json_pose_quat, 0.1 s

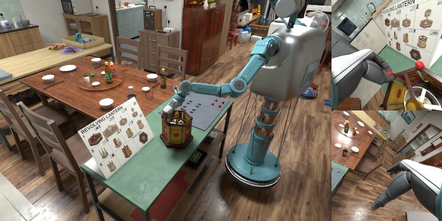R 460 -109 691, 0 0 -100, 100 0 0, 96, tips 15 -12 123, 21 106 124, 4 106 125. L 212 814 201, 6 0 -100, 9 -100 1, 10, tips 15 -32 125, 21 -59 127, 4 -57 125. Base. Camera -550 1433 927, 65 -51 -55, -62 -79 0
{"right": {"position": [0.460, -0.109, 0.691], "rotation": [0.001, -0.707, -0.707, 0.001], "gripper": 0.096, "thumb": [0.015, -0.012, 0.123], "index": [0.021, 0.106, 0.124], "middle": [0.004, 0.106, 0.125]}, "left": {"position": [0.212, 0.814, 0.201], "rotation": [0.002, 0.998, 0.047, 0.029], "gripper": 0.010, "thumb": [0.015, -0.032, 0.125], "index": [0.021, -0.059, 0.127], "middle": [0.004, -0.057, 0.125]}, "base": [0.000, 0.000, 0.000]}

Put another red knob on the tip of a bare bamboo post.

{"left": {"position": [0.212, 0.814, 0.195], "gripper": 0.000, "thumb": [0.014, -0.041, 0.123], "index": [0.021, -0.056, 0.126], "middle": [0.005, -0.051, 0.123]}}
